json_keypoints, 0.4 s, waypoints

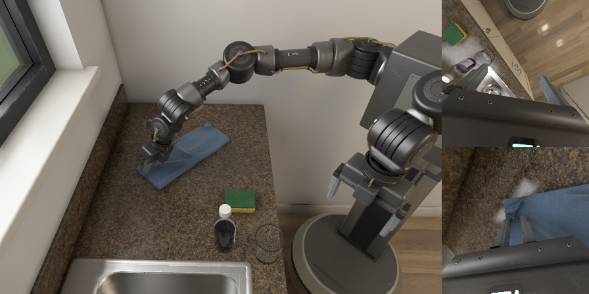R 665 -622 28, 31 -23 -92, -95 -16 -28, 22. L 528 -3 308, 0 0 -100, 0 100 0, 110. Camera 974 50 850, -49 -50 -72, -72 69 1
{"right": {"points": [627.3, -593.9, 138.4, 684.9, -618.6, 33.9, 644.7, -625.4, 22.0]}, "left": {"points": [527.6, -3.5, 427.8, 527.6, 61.6, 307.8, 527.6, -68.4, 307.7]}}

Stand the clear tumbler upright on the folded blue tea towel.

{"right": {"points": [622.4, -583.0, 173.9, 676.6, -605.4, 66.7, 632.9, -611.9, 55.7]}, "left": {"points": [527.7, -3.3, 427.8, 527.7, 61.7, 307.8, 527.7, -68.3, 307.8]}}
